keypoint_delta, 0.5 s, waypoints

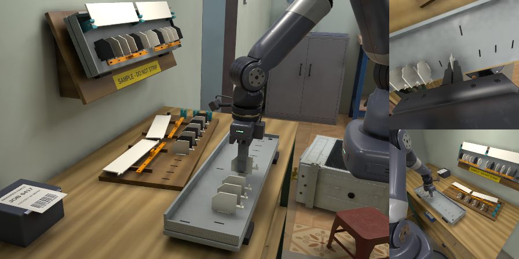R 122 387 815, 0 100 0, 33 0 95, 1. Base. Camera 467, 1 34 94, 100 -2 0

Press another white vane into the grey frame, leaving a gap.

R499510500502500505499500497 B500500500
